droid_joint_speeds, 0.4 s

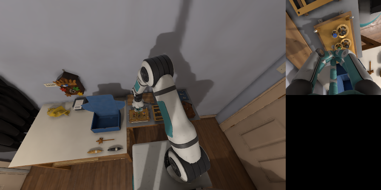R joints -19 46 108 0 26 -88, 530 160 977, 0 0 -100, -29 96 0, 6, tips 0 -10 145, 10 -3 145, 7 9 145, -7 9 145, -11 -3 146. Torso joints 889. Base. Camera 18 180 1829, 62 -7 -78, -11 -99 0

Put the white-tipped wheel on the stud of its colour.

[0.00, 0.05, -0.02, 0.00, -0.04, 0.00, 1.00, 0.000, 0.000, 0.000, 0.000, 0.000, 0.000, 0.000, 0.000, 0.000, 0.000, 0.000, 0.000, 0.000, 0.000, 0.000, 0.000, 0.000, 0.000, 0.000]
